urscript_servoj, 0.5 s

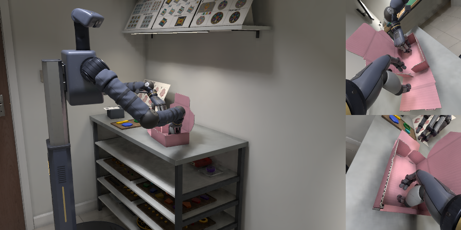R joints 41 30 -58 82 74 -58 -44, 520 -80 867, 0 0 -100, 22 98 0, 21, tips 15 28 124, 24 64 125, 7 64 125, -10 40 65, -21 39 59. L joints 41 43 -48 96 84 -63 -44, 513 140 964, 3 -9 -100, -23 97 -9, 47, tips 15 -16 124, 24 -78 125, 7 -78 125, -10 -40 66, -22 -40 59. Torso joints 809. Base. Camera -213 -1735 1457, 39 89 -23, 91 -41 0
servoj([0.7119, 0.5303, -1.0073, 1.4360, 1.2983, -1.0048, -0.7726]) # right
rq_move(199) # right
set_thumb([0.015, 0.028, 0.124]) # right
set_index([0.024, 0.064, 0.125]) # right
set_middle([0.007, 0.064, 0.125]) # right
set_ring([-0.010, 0.040, 0.065]) # right
set_little([-0.021, 0.039, 0.059]) # right
servoj([0.7100, 0.7469, -0.8394, 1.6700, 1.4664, -1.1073, -0.7680]) # left
rq_move(130) # left
set_thumb([0.015, -0.016, 0.124]) # left
set_index([0.024, -0.078, 0.125]) # left
set_middle([0.007, -0.078, 0.125]) # left
set_ring([-0.010, -0.040, 0.066]) # left
set_little([-0.022, -0.040, 0.059]) # left
set_torso([0.809])
set_base([0.000, 0.000, 0.0000])

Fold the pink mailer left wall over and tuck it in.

servoj([0.7024, 0.5217, -1.0098, 1.4064, 1.3046, -0.9931, -0.8005]) # right
rq_move(203) # right
set_thumb([0.014, 0.030, 0.124]) # right
servoj([0.5780, 0.9155, -0.7131, 1.6263, 1.6317, -1.0469, -0.9264]) # left
rq_move(83) # left
set_thumb([0.015, -0.007, 0.124]) # left
set_index([0.024, -0.087, 0.125]) # left
set_middle([0.007, -0.087, 0.125]) # left
set_ring([-0.010, -0.041, 0.066]) # left
set_torso([0.808])
